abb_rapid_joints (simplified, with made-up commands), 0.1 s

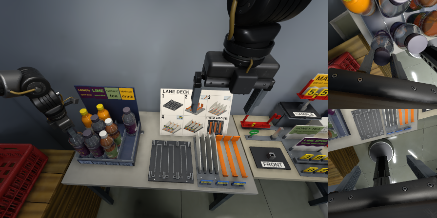R joints 151 17 -116 125 -49 44 -159, 370 -113 536, 0 0 -100, 0 -100 0, 110. L joints 98 54 -123 95 -64 3 91, 501 448 202, 0 0 -100, -63 -78 0, 37. Torso joints 931. Camera 131 5 781, 68 3 -73, 5 -100 0
T_ROB_R: MoveAbsJ [150.9,16.7,-116.3,124.7,-49.4,44.0,-159.4], v10, fine, tool0;
T_ROB_R: g_MoveTo 110.0;
T_ROB_L: MoveAbsJ [98.3,53.8,-122.7,94.7,-63.7,2.7,91.1], v10, fine, tool0;
T_ROB_L: g_MoveTo 37.3;
Set_torso [930.6];

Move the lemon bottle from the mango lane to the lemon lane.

T_ROB_R: MoveAbsJ [150.9,16.6,-116.3,124.6,-49.4,44.1,-159.5], v20, fine, tool0;
T_ROB_L: MoveAbsJ [98.2,53.8,-122.9,94.5,-63.4,2.7,90.9], v20, fine, tool0;
T_ROB_L: g_MoveTo 54.5;
